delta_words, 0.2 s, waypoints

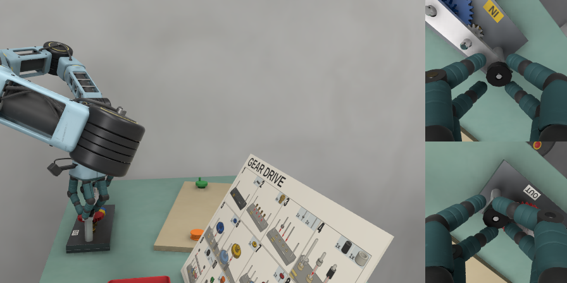R -289 322 823, 0 100 0, -77 0 64, 6, tips 19 -18 131, 19 4 126, -19 18 131, -19 -5 126. L -335 321 1042, 0 100 0, -84 0 54, 21, tips 18 18 131, 19 -18 131, -19 -18 131, -19 19 131. Base. Camera 424, 1 17 98, 100 -3 0

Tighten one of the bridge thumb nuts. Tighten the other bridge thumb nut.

R up 4 cw 1 open 39t500501500i500540506m500501500r500463506 L left 1 up 1 away 1 open 1t500500500i500500500m500500500r500500500 B500500500
